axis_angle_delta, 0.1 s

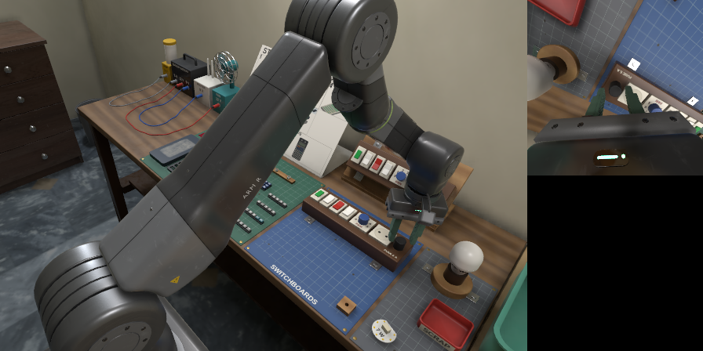R 653 -137 76, 0 0 -100, -58 81 0, 36. Base. Camera 28 -288 679, 56 54 -63, 71 -70 4

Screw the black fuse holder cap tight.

position: -0.5 0.0 4.1; rotation: 0.09 0.18 -0.98 0.1
base: 0.0 0.0 0.0
